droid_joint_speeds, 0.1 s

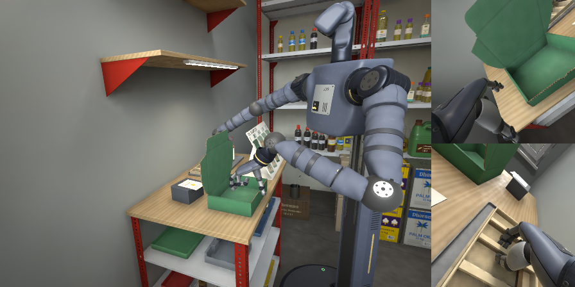R joints 50 58 -82 37 143 -60 -105, 493 -533 24, -1 0 -100, 56 83 -1, 15, tips 15 31 124, 24 62 125, 6 61 126, -10 40 66, -21 39 60. L joints 24 32 -42 119 33 -75 14, 454 79 145, 0 0 -100, -77 63 0, 96, tips 15 12 123, 24 -105 124, 6 -106 125, -10 -40 66, -21 -39 60. Torso joints 842. Base. Camera 685 857 536, -14 -96 -25, -99 16 -5

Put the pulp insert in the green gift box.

[0.00, 0.00, 0.00, 0.00, 0.00, 0.00, 0.00, 0.91, 0.001, 0.021, 0.000, 0.000, -0.019, 0.001, 0.000, -0.019, 0.001, 0.000, 0.000, 0.000, 0.000, 0.000, 0.000, 0.00, 0.00, 0.00, 0.00, 0.00, 0.00, 0.00, 0.00, 0.000, 0.000, 0.000, 0.000, 0.000, 0.000, 0.000, 0.000, 0.000, 0.000, 0.000, 0.000, 0.000, 0.000, 0.000, 0.000, 0.000, 0.000, 0.00]
